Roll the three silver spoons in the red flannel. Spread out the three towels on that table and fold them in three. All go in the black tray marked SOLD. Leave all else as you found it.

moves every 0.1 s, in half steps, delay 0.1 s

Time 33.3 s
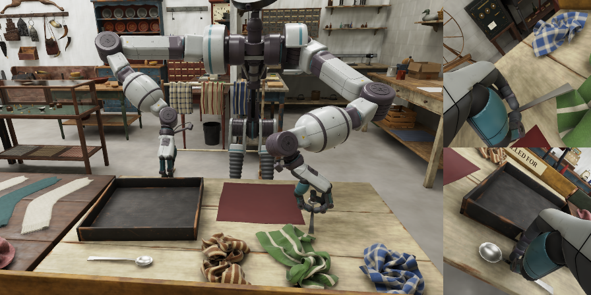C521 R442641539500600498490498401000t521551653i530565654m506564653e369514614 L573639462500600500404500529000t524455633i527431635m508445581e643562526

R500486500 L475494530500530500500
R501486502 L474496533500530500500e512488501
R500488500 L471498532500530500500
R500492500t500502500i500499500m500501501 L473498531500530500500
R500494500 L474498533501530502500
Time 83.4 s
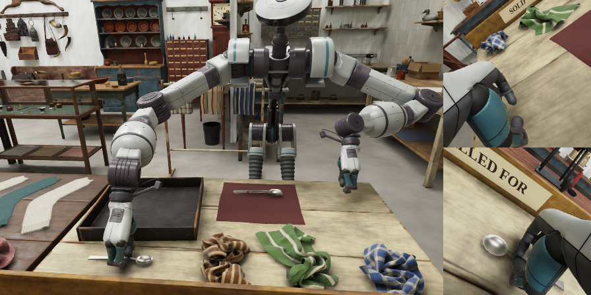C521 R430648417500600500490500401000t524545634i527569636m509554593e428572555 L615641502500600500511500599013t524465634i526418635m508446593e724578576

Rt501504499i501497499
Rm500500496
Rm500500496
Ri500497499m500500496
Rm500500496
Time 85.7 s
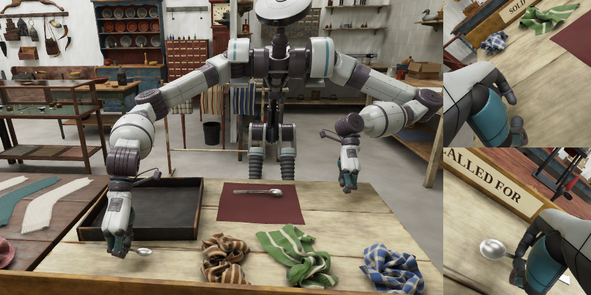C521 R430639417500600500490500400000t524546633i527568635m509555581e426569556 L615641502500600500511500599013t524465634i526418635m508446593e724578576

R501480502e492486502
R501478502
R504476503
R504474505
R506474508
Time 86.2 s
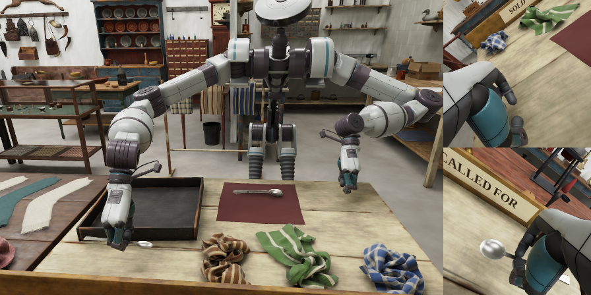C521 R431633418500600500490500401000t524546633i527568635m509555581e424566557 L615641502500600500511500599013t524465634i526418635m508446593e724578576

R510474511
R512472512
R512472512
R508482507
hold
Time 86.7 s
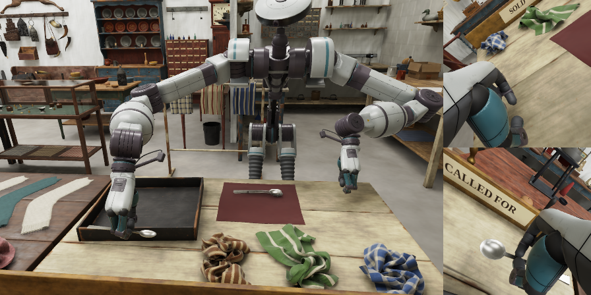C521 R433626420500600500490500401000t524546633i527568635m509555581e421564560 L615641502500600500511500599013t524465634i526418635m508446593e724578576

hold
hold
R515498513
R532498525 L500500500
R540498532
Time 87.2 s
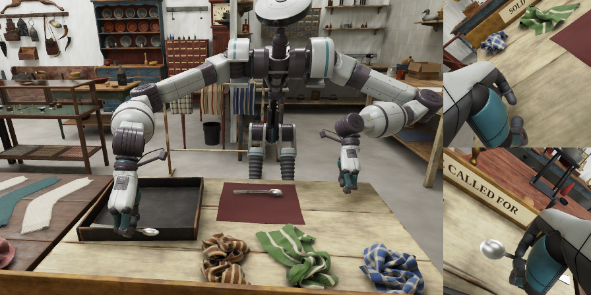C521 R436626422500600500490500401000t524546633i527568635m509555581e420563561 L615641502500600500511500599013t524465634i526418635m508446593e724578576

R543496534500502500500e484494521
R550496538e484492521
R555496540e485496520
R557498544502502499500e487500520
R560498546e489500519
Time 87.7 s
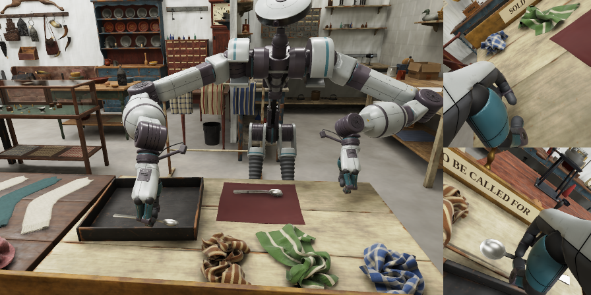C521 R448625431500600500489500401000t524546633i527568635m509555581e416563567 L615641502500600500511500599013t524465634i526418635m508446593e724578576

R563496547500502500500e489500519
R566496548500502500500
R567498550
R565494551502502499500
R566496553
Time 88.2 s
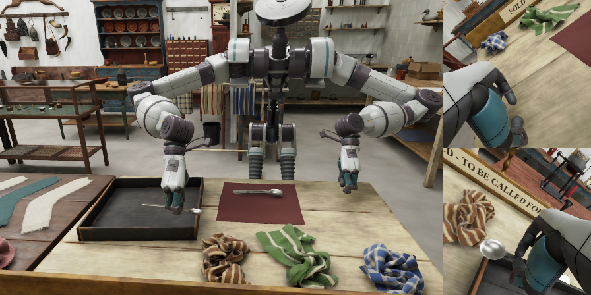C521 R467624445500600499487499401000t524546633i527568635m509555581e413563572 L615641502500600500511500599013t524465634i526418635m508446593e724578576

R568498554
R568498554502502499500e499502503
R566498553
R563498552
R560500551500502500500
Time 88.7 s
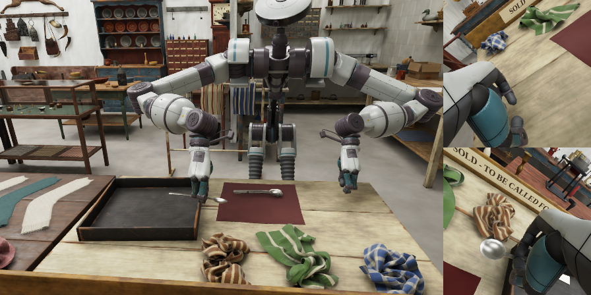C521 R485624460500600500485500401000t524546633i527568635m509555581e412565574 L615641502500600500511500599013t524465634i526418635m508446593e724578576

R559500553
R561502557502502499500e505506493
R565504562
R567508565503502501500
R567510570
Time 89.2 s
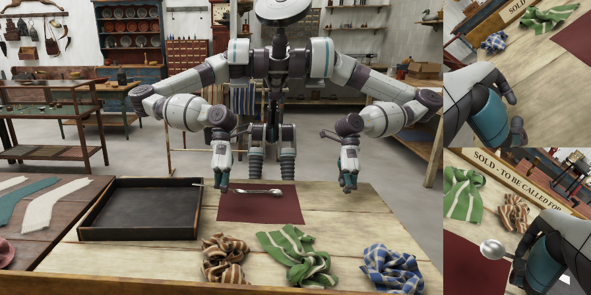C521 R502624475500600499483499401000t524546633i527568635m509555581e414568573 L615641502500600500511500599013t524465634i526418635m508446593e724578576

R570512571500502500500e517524485
R567512570500502500500e522524481
R566514568502502499500t500503498e525528479
R563516565502502499500e529532477
R557516559e530532479
